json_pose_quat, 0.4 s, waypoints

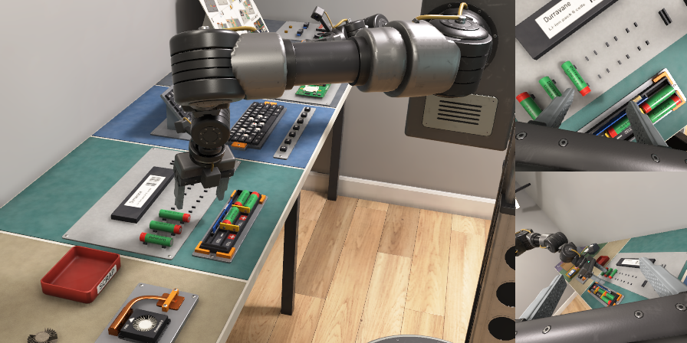R 440 -122 256, 52 85 -7, 77 -51 -39, 110. L 519 222 56, 23 -22 -95, -70 -71 0, 79. Camera 25 1271 745, 29 -83 -48, -94 -34 2
{"right": {"position": [0.440, -0.122, 0.256], "rotation": [0.444, -0.697, -0.223, -0.517], "gripper": 0.110}, "left": {"position": [0.519, 0.222, 0.056], "rotation": [0.060, 0.912, -0.376, 0.152], "gripper": 0.079}}

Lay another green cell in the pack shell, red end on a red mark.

{"left": {"position": [0.560, 0.230, 0.054], "rotation": [0.102, 0.765, -0.624, 0.127]}}
